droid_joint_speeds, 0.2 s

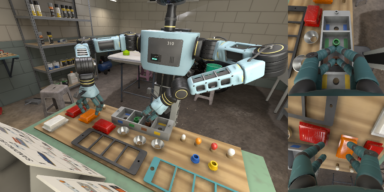R joints 81 52 -89 101 -97 85 -54, 481 -223 86, 0 0 -100, 23 -97 0, 53, tips 19 -35 131, 19 34 131, -19 34 131, -19 -34 131. L joints 96 48 -120 122 -85 30 -113, 384 27 74, 3 -62 -79, -100 -5 0, 0, tips 19 7 130, 19 -8 130, -19 -8 129, -19 9 129. Torso joints 727. Base. Camera 878 236 464, -81 -37 -47, -43 90 4

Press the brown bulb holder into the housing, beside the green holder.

[0.00, 0.00, 0.00, 0.00, 0.00, 0.00, 0.00, 0.53, 0.000, 0.000, 0.000, 0.000, 0.000, 0.000, 0.000, 0.000, 0.000, 0.000, 0.000, 0.000, -0.04, -0.02, -0.02, -0.03, -0.03, -0.03, -0.01, 0.97, 0.000, 0.013, 0.005, 0.000, -0.014, 0.010, 0.000, -0.014, 0.010, 0.000, 0.013, 0.008, 0.000, 0.000, 0.000, 0.00]
